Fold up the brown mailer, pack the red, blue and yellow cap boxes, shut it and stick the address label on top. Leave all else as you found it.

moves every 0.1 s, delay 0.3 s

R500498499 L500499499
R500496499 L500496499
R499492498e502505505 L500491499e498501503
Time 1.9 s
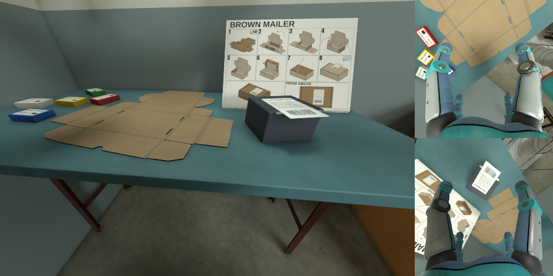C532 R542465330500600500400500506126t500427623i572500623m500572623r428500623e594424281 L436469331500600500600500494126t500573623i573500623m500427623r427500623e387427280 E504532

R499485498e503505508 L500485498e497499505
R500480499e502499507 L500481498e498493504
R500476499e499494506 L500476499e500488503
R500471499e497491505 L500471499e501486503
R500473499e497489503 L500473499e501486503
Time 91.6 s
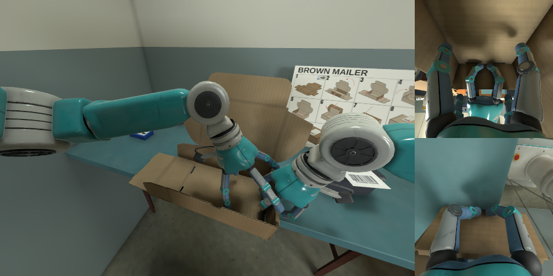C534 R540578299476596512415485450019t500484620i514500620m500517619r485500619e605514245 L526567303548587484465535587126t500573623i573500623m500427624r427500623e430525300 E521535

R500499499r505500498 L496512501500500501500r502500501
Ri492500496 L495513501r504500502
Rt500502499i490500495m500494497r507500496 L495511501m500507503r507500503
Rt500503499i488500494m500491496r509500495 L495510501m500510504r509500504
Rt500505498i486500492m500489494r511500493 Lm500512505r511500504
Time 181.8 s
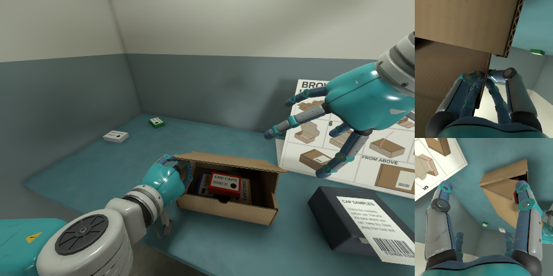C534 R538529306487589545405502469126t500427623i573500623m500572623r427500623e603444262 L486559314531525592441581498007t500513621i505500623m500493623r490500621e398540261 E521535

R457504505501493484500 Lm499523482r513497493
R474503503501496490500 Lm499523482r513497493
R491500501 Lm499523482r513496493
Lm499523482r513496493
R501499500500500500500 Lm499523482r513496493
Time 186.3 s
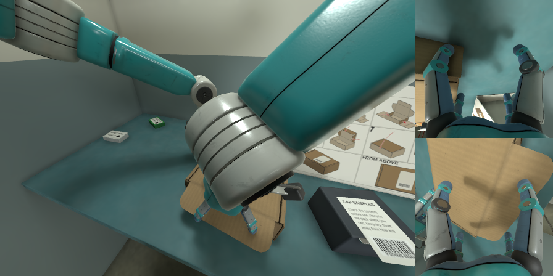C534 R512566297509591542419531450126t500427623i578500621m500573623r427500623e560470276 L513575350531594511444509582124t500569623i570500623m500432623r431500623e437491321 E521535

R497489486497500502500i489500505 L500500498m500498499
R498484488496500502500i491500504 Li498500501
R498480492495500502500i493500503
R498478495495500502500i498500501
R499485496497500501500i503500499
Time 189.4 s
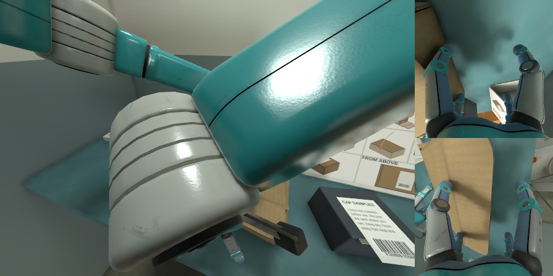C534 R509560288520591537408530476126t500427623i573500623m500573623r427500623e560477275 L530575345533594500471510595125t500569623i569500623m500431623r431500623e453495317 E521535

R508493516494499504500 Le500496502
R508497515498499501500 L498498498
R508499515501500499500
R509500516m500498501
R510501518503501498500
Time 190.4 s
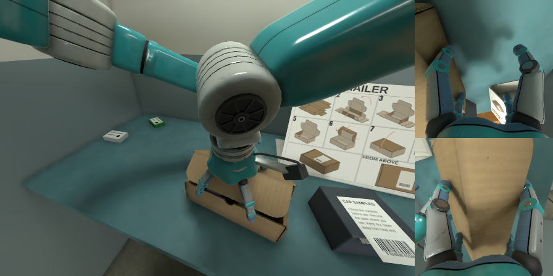C534 R516558303515595529407523473126t500426623i575500622m500575622r426500622e571474275 L529574345533594501470510595122t500569623i567500624m500433624r431500623e452493317 E521535

R505500509m500495502 Li505500498m500494498
Rt500500501i496500501 Lm500494498
Rt500499500 Lm500494497
Li504500499m500494498
Rm500497501 Lm500494498
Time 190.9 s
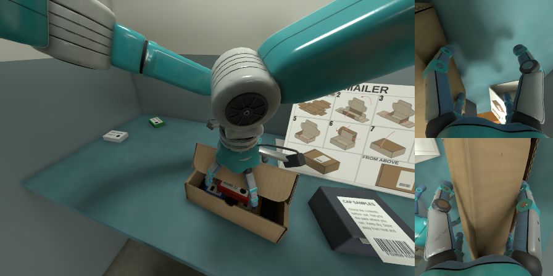C534 R519559308516594530407524473126t500427624i571500624m500572623r427500623e572475275 L529575344533594501470509595124t500569623i569500623m500432624r431500623e452493317 E521535

Ri499500500 Lm500494498
Rt500504500i500500499m500499501r503500500
R500500500499501501500t500512500i501500500m500501500r512500500
R500502499498501501500 Li501500499
R499503498497500501500t500509499i501500500r510500499
R498503497497500501500t500501501i492500503m500492503r502500501e498502500 Lm500497499
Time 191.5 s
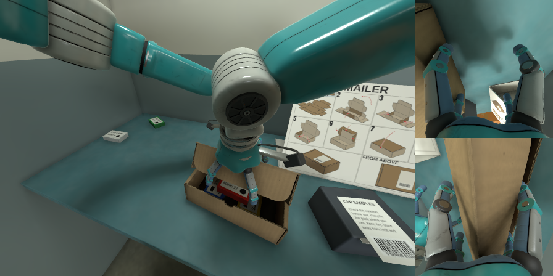C534 R519559309515594530407524473126t500430624i571500623m500573623r430500624e573475275 L529575344533594501469509595126t500569623i571500623m500430623r431500623e452493317 E521535

R499504497497500502500t500511503i475500505m500474506r519500503e500500500 Li501500500
R499505497496500502500t500523503i459500504m500459505r536500501e502505499 Li501500500m500498499
R499506497496500502500t500529502i461500501m500460502r543500498e501507499 Li500500501
R498506495495500502500t500526500i475499499m499475499r541499495 Li499500500m500499499
R498506494495500502500t500520497i490498497m498490497r533498494 Lm500502501
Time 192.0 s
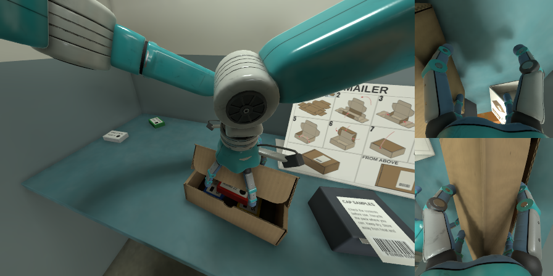C534 R519560308513596525406520472111t500437624i560500627m500562627r439500624e573476275 L529575344533594501470509595126t500569623i571500623m500429623r431500623e452493318 E521535

R498508493493500503500t500511499i507496499m497507499r522497498 Li498500500m500503501
R497510492492500503500t499504500i519495499m496519499r512495500
R497511492492500503500t500497500i515500500m500514500r504500500
R497511492491500504500t500494500i513500499m500511499r499500500
R497510493491500504500i505500499r501500500
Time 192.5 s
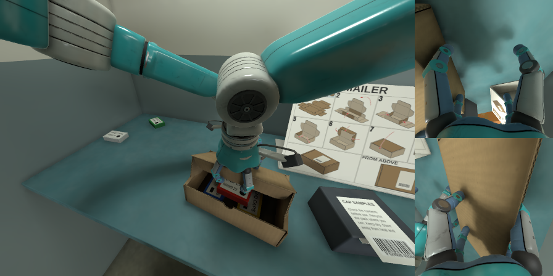C534 R519561308511597522406517472085t500448625i544500627m500546627r448500625e573477275 L529575344533594501470510595126t500569623i569500623m500430623r431500623e452494318 E521535

R499509495491500503500t500499500i501500500m500499500r505500501
R500508496492500503500t500503500i496500501m500495501r508500501
R500508497t500504500i494500501m500493501r510500501
Rt500506501i492500501m500491501r512500502
Rt500507501i490500501m500490501r514500502
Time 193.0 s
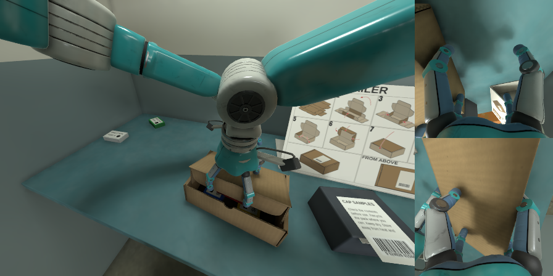C534 R518563306507598516405512471104t500442624i558500626m500559626r442500624e574479274 L529575344533594501470510595126t500569623i569500623m500430623r431500623e452494318 E521535

Rt500509501i489500501m500488501r516500502
Rt500510501i488500501m500487501r517500501
Rt500511501i487500501m500486501r519500501
Rt500512501i486500501m500486501r521500501 L500499500
Rt500513501i485500501m500485501r522500501
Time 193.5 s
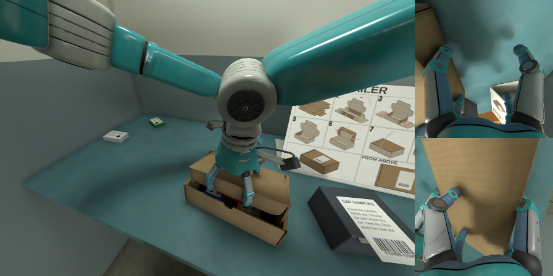C534 R518563306508598516405512471101t500441624i554500626m500556626r442500623e574479274 L529575344533594501470509595126t500569623i569500623m500430623r431500623e452494318 E521535

Rt500514501i485500500m500484501r524500500
Rt500515501i484500500m500483501r526500500
Rt500517501i483500500m500482501r527500500
Rt500518501i482500500m500481501r529500500
Rt500519501i482500500m500480500r530500499
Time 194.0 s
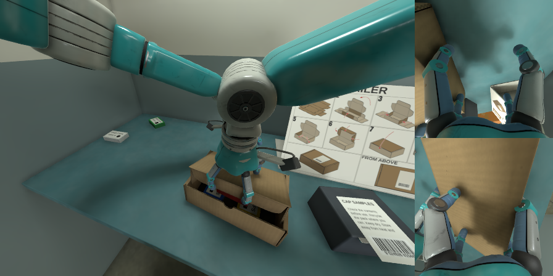C534 R518563306508598516405512471097t500442624i550500626m500552626r442500623e574479274 L529575344533594501470509595126t500569623i569500623m500430623r431500623e452494318 E521535

Rt500520500i481500499m500479499r532500498
Rt500521500i480500499m500479499r533500498
Rt500522500i480500499m500479499r535500498
Rt500523500i480500498m500478499r536500497
Ri479500497m500478498r538500496
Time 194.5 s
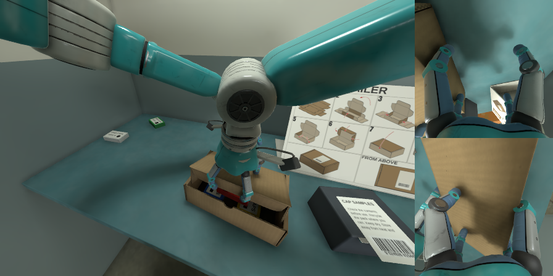C534 R518563306508598517405512471091t500442624i545500626m500547626r443500624e574479274 L529575344533594501470509595126t500569623i569500623m500430623r431500623e452494318 E521535

Rt500521499i483500498m500482499r535500497
Rt500515501i494500501m500492501r527500500
Rt500509501i504500502m500502502r518500501
Rt500507502i505500502m500503502r516500502
R501509497492500503500t500499502i512500501m500510501r504500503
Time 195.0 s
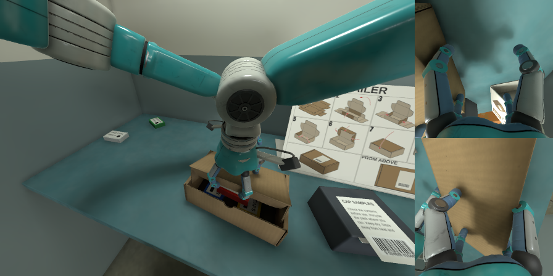C534 R518563307508598517405513471086t500443624i540500625m500542625r443500624e574479274 L529575344533594501470509595126t500569623i569500623m500430623r431500623e452494318 E521535

R501508498t500489500i520500498m500518498r490500501
R501508498492500503500t500485498i522500496m500520496r485500499
R502506499492500503500i518500495m500517496r486500498
Rt500492498i512500496m500512496r490500497
R501501498496500502500t500496498i508500497
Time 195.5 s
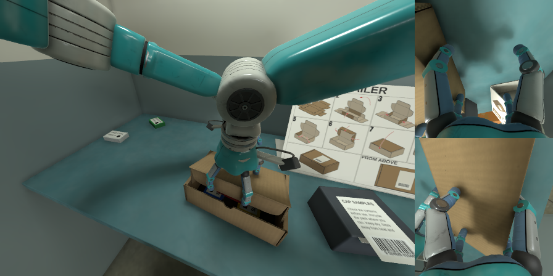C534 R517564306506599513405510470120t500432624i565500625m500566625r433500624e574480274 L529575344533594501470510595126t500569623i569500623m500430623r431500623e452494318 E521535

R500501497t500498499i502500499
R499500496497501501500i497500501m500498501r499500500
R499500496t500501501i496500502m500496502r501500501
R498500496498500501500t500503501
R498501496t500504502i498500501r504500502
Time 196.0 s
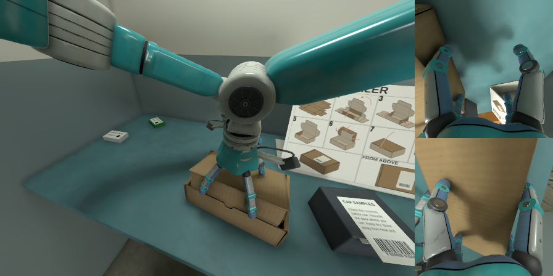C534 R518565305504600507405506470126t500424621i577500621m500577621r423500621e575481273 L529575344533594501470510595126t500569623i569500623m500430623r431500623e452493317 E521535

R498501496t500504502
R498502496499500501500t500505502r505500502
R498502496t500506503r506500502
R498502496t500506503r507500502
Rt500507503r507500503
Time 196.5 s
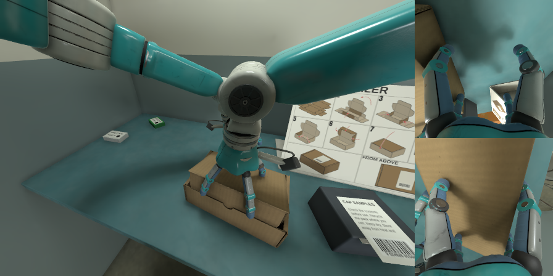C534 R517565304503600506405505470126t500423621i573500623m500573623r423500622e575482273 L529575344533594501470510595126t500569623i569500623m500430623r431500623e452493317 E521535

R498501496t500507503
Rt500507503r506500503
Rt500507503
Rt500507503r506500502
R498502497t500507503r507500502 L499496502
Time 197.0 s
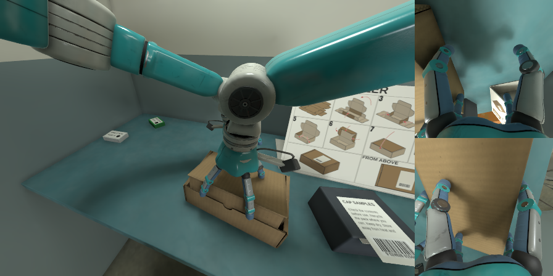C534 R517565304503600506405504470126t500425623i573500623m500573623r426500623e575482273 L529575344533594501470510595126t500569623i569500623m500430623r431500623e452493317 E521535

R498504496t500508503 L498490507
R498507495m500499500 L487483514
R497507495 L467477520
R497507495t500507502 L451473523
R497507495 L444472522e449480509
R498507495r503500501 L446474520e453481505
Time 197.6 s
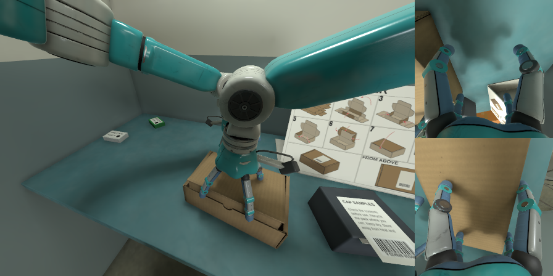C534 R517567303503600506405504470126t500427624i573500623m500572623r429500624e574483273 L522568350533594501470509595126t500569623i569500623m500430623r431500623e444490320 E521535

R498508495t500507502 L454478517e462485501
R498509496 L468485512e475491499
R498508496t500507502 L485492505e488497499
R499508496r503500502 Le498499500
hold
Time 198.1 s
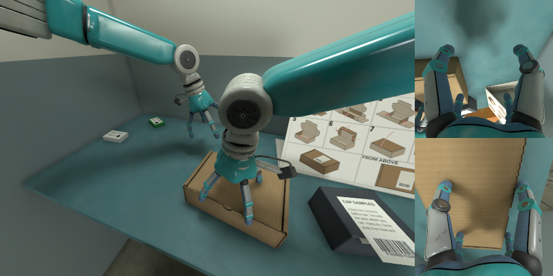C534 R517569303503600506405505470126t500427623i573500623m500573623r428500623e574484273 L497557360533594501470509595126t500569623i569500623m500430623r431500623e422481322 E521535

hold
L500500500
hold
Rt500508503
hold
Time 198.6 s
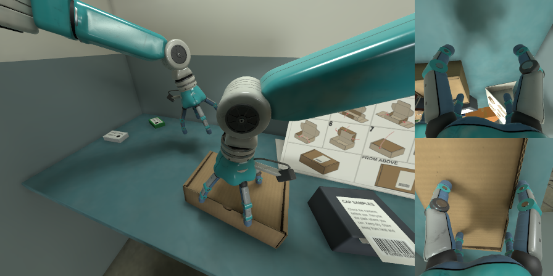C534 R516569303504600508405506470126t500426623i573500623m500573623r427500624e574484273 L495556360533594501470509595126t500569623i569500623m500430623r431500623e422481323 E521535

Rr504500501 L500499501
hold
Rt500509503
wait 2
E493501
E470504
Rt500510504m500498501 E439507
E412510
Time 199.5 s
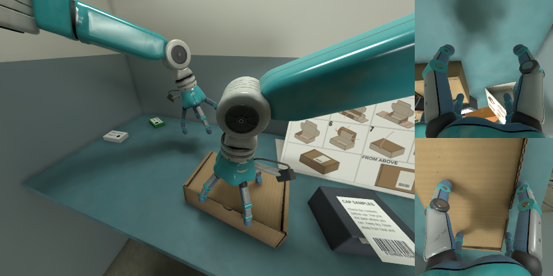C534 R516569303504600508405506469126t500426623i573500623m500573623r427500623e573484274 L495556361533594501469509595126t500569623i569500623m500430623r431500623e421481322 E520535

E401511
E411510
E440507
hold
hold
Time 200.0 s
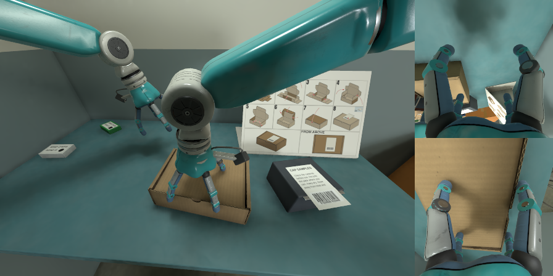C537 R485568303501600509426506433126t500427623i573500623m500573623r427500623e549483300 L442555347529594515433509574126t500569623i569500623m500430623r431500623e391480282 E496537

hold
hold
hold
hold
R501496496t500509502i497500500r505500501 L518494488498501500500t500498500i497500500m500503500r503500500
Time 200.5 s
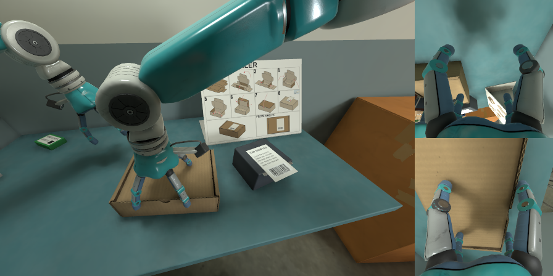C538 R477568301500600509433506426126t500427623i573500623m500573623r427500623e541483305 L429555340528594518426509566126t500569623i569500623m500430623r431500623e386480270 E490538

R504486497497499500500t500513500i489500500m500499500r512500500 L536488475495501500500t500489500i488500500m500512500r511500500
R518478501503492499500i488500500r512500500 L542485470494501500500t500488500i487500500m500513500r512500500
R534476504510484498500t500507498i489500499r510500499 L542485470495502500500t500490500i488500500m500512500r512500500
R542480506514480498500t500505500i489500500m500501500r510500500e527468512 L542486470495502500500t500494500i488500500m500512500r512500500e508489508
R545485507515479498500t500505500i489500500r511500500e528469510 L538487473495502499500t500495500i488500500m500513500r512500500
R546486508515478497500t500504500i488500500r512500500 L523491483496501499500t500495500i488500500m500512500r512500500
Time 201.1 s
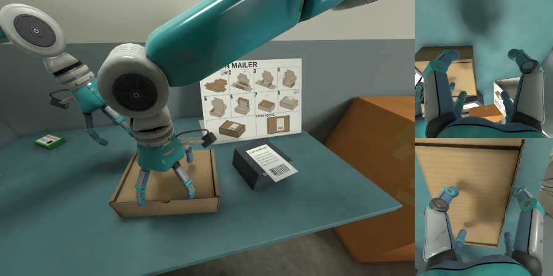C538 R487559302500598518447515417117t500441623i559500623m500572623r442500623e548475308 L449549327528595509427515567098t500556623i555500623m500445623r445500623e387476271 E490538

R546486508516478497500t500505500i489500500r511500500 Lt500494500i488500500m500512500r512500500
R545487507516478497500t500505500i488500500r512500500 L501499499500500500500t500492500i488500500m500512500r512500500
R544489506516478497500t500506500i488500500r512500500 L500499500t500491500i488500500m500512500r512500500
R541492503516479497500t500506500i488500500r511500500 Lt500491500i488500500m500512500r512500500
R537496500516479498500t500506500i495500500r505500500 Lt500488500i488500500m500512500r512500500
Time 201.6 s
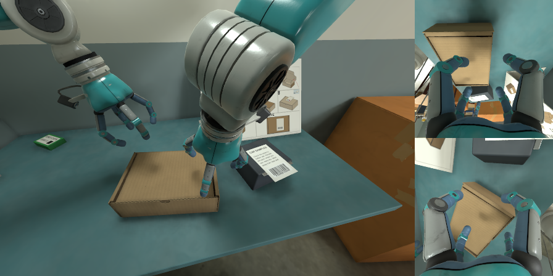C538 R512552308491589545486544411110t500449623i542500623m500573623r459500623e564461312 L458546321529596505428519567070t500547623i537500623m500463623r463500623e390473274 E490538

R534500498516478498500t500506500i495500500r504500500 Lt500488500i488500500m500512500r512500500
R531503495516478498500t500506500e527515498 Lt500487500i488500500m500512500r513500500
R528506493516478498500t500509500e540526495 Lt500487500i494500500m500505500r506500500e500502500
R526508492516478498500t500503500i498500500m500498501r503500500e550532490 Lt500487500i494500500m500506500r506500500
R526508492517478498500t500510498i484500495m500480504r516500495e555530484 Lt500495499i495500498m500505498r505500498
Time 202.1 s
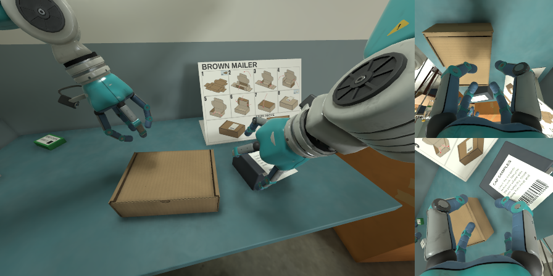C538 R531551307472573562522568430101t500459623i532500623m500573623r467500623e580461312 L457546321529596505428519567035t500529624i520500624m500480623r480500624e390473274 E490538

R525508492517478499500t500504500i500500499m500497500r500500499e558525477 Lt500491495i483500492m500517492r517500492
R525509491516477499500t500505500i504500500m500493498r496500500e558518471 Lt500498499i498500499m500502499r503500499
R525509491516477498500i508500502m500496497e553511468 Lt500491497i491500496m500509496r510500496
R526508492517478498500m500493498e548508465 Lt500487494i485500491m500515491r515500491
R526509492517478499500m500490499r499500501e543507463 Lt500502502i506500503m500494503r493500503
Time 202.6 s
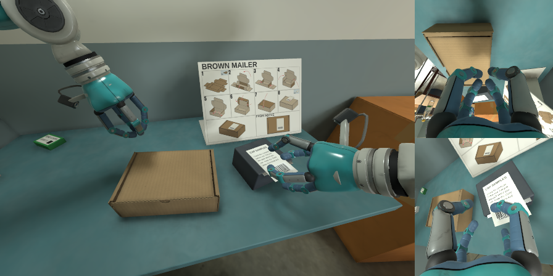C538 R544556304450557566546582464083t500467623i528500622m500563625r472500622e610475302 L457546321529596505428519567012t500516621i509500619m500491619r491500620e390473274 E490538

R525509492516478499500m500489500e536505464 Lt500504503i503500502m500498502r497500502
R525508492516478498500m500488500e528503468 Lt500505504i509500504m500493504r491500504
R522507493514481498500m500488500e519501477
R517505495511485499500m500488500e510501487
R509503497506491499500m500488500e505501493
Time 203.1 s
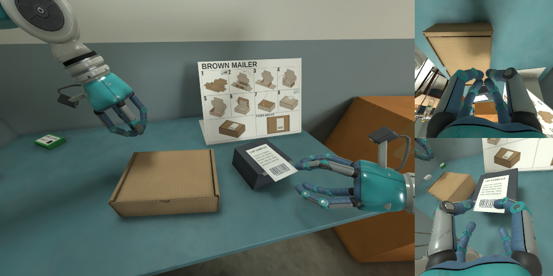C538 R559562299425539554555582516065t500468623i532500623m500547623r468500623e632478283 L457546321529596505428518567014t500515623i512500622m500487622r488500622e390473274 E490538

Rt500506499i492500498m500493499r508500498
Rt500514496i480500493m500484496r519500493 Lm500499500
Rt500499500i501500500m500496500r498500500
hold
hold
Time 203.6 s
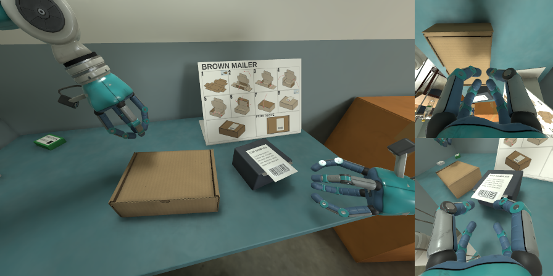C538 R562563298420537548553580528044t500475622i524500621m500532622r476500621e635478279 L457546321529596505428519567017t500516623i515500623m500485623r485500623e390473274 E490538

L500498499
hold
L500498499
hold
hold
R491502507t500503500i497500500m500496500r504500500e498507501
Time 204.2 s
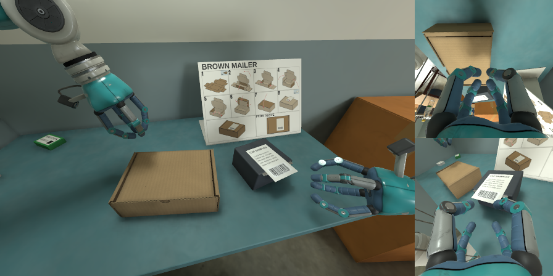C538 R562563298420536548553580528049t500469623i531500623m500531623r468500623e635478279 L457546321529596505428519567018t500516623i515500623m500484623r485500623e390473274 E490538

R483506514t500504500i496500500e495514503
R481506515500499500500t500504500m500495500r505500500
R482503513t500504500i496500500m500495500r505500500
R483501511t500504500i496500500m500495500r505500500
R485500509t500504500i496500500m500495500r505500500
R491499505t500504500i496500500m500495500r505500500
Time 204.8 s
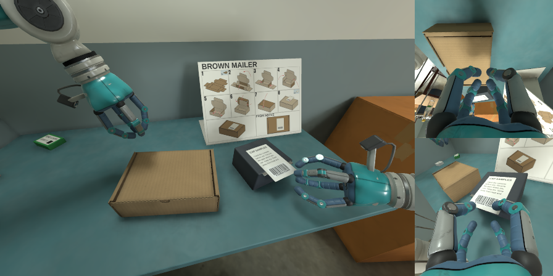C538 R553566305420536547553580529038t500474623i527500623m500525623r474500623e632483281 L457546321529596505428519567018t500516623i515500623m500484623r485500623e390473274 E490538

R497499501t500504500i496500500m500495500r505500500
Rt500504500i496500500m500495500r505500500
Rt500504500i496500500m500495500r505500500
Rt500504500i496500500m500495500r505500500
Rt500504500i496500500m500495500r505500500
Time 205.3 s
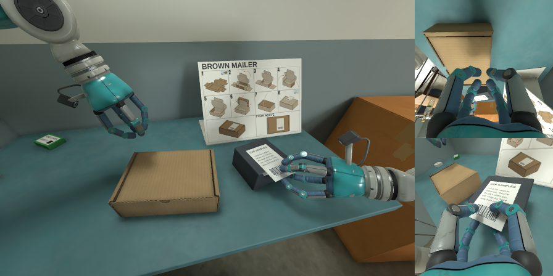C538 R550566307420536547553580529026t500480623i521500623m500519623r480500623e630484283 L457546321529596505428519567018t500516623i515500623m500484623r485500623e390473274 E490538

Rt500504500i496500500m500495500r505500500
Rt500504500i496500500m500495500r505500500
Rt500504500i496500500m500495500r505500500
Rt500504500i495500500m500494500r506500500
Rt500504500i495500500m500494500r506500500
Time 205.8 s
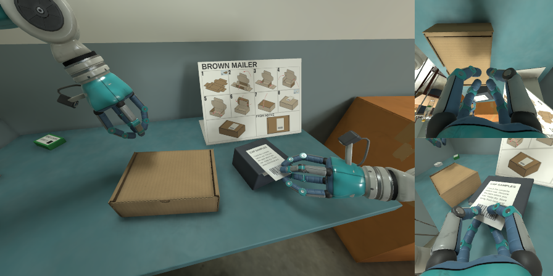C538 R550566307420536547553580529013t500486623i516500623m500512623r487500623e630484283 L457546321529596505428519567018t500516623i515500623m500484623r485500623e390473274 E490538

Rt500504500i495500500m500494499r506500499
Rt500504500i500500499m500495499r507500499
Ri500500499
Rt500503498i492500496m500493496r508500495
Rt500506496i487500495m500488493r513500492
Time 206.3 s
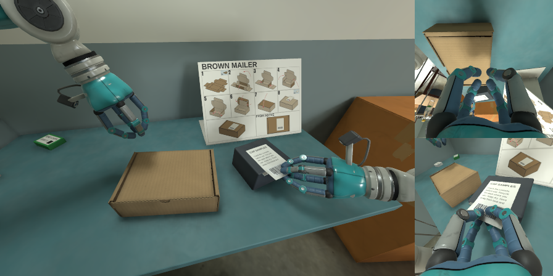C538 R550566307420536547553580529002t500492624i513500624m500507624r491500625e630484283 L457546321529596505428519567018t500516623i515500623m500484623r485500623e390473274 E490538

R500498500t500504497i491500496m500491495r510500494
R503494498i491500496m500491495r511500494
R506490496t500504497i491500495m500490494
R510486493t500505497i491500496m500489493r512500493
R511480492t500503498i495500498m500492495r509500495
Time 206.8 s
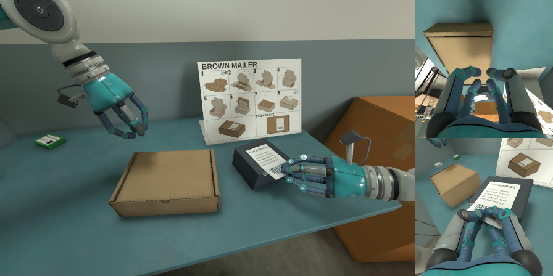C538 R550565307420536547553580529000t500493622i510500623m500506624r492500624e630484283 L457546321529596505428519567018t500516623i515500623m500484623r485500623e390473274 E490538

R511473492
R512469492
R512470492
R509474493
R505485496
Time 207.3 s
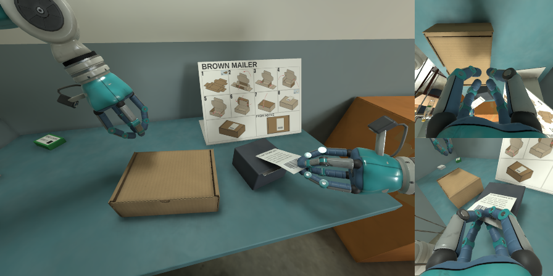C538 R556553303420537547553580529000t500493622i509500622m500506623r493500624e637472276 L457546321529596505428519567018t500516623i515500623m500484623r485500623e390473274 E490538

R502494499
hold
hold
R484499499501502500500
R468498499501504501500
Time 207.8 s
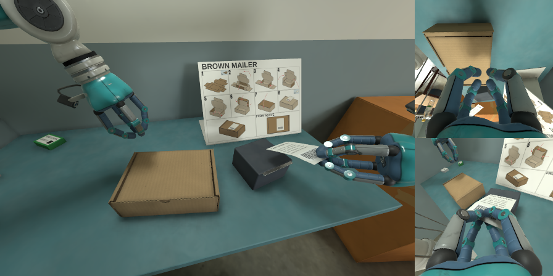C538 R559546301420536547553580529000t500493622i509500622m500506623r493500624e640466271 L457546321529596505428519567018t500516623i515500623m500484623r485500623e390473274 E490538

R456498500500506501500
R449499500500507500500
R446500499500508500500i496499498
R446500499500508499500e457538536
R446500499500507499500i496499498e450536534
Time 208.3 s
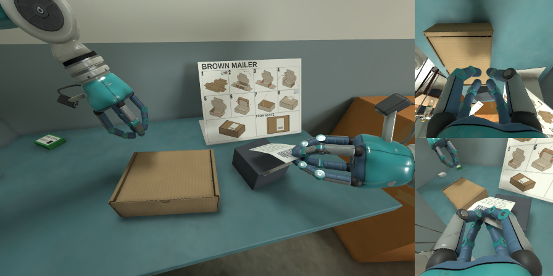C538 R541546302424535554554580525000t500493622i509500622m500506623r493500624e633478281 L457546321529596505428519567018t500516623i515500623m500484623r485500623e390473274 E490538

R447499499500507500500i496499498e446536527
R446499499500508500500i496498498
R446499499500508499500i496498498
R446499499500508500500t500504498i496498498
R447499499500507500500i496498498
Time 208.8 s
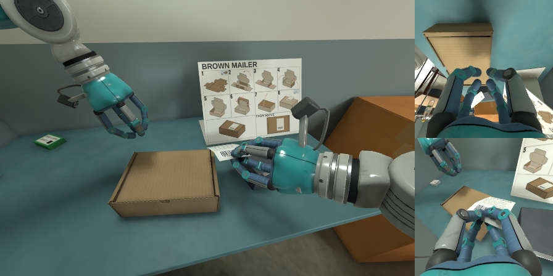C538 R511547302433536565558580516000t500493622i509500622m500506623r493500624e606498297 L457546321529596505428518567018t500516623i515500623m500484623r485500623e390473274 E490538

R454499498500506500500i496498498
R464498498501505500500i496498498
R481499499501503500500i496498498
R494499499i496498498
Ri496498498
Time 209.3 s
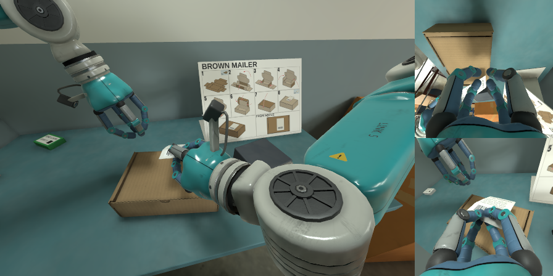C538 R485547302442536573560579508000t500493622i509500622m500506623r493500624e577511298 L457546321529596505428519567018t500516623i515500623m500484623r485500623e390473274 E490538

Ri496498498
R500500499i497498498 L501499499
R501510499i497498499 L507501498
R502520499i497498499 L514503497
R502521495i497498499 L520506496
